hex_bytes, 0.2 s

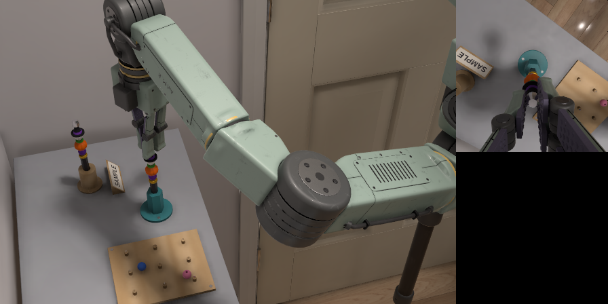R -136 744 839, 0 100 0, 77 1 -64, 11. Base. Camera 914, 0 68 74, 100 0 0

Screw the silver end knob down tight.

8017F88017ED7F8D00F03800800800
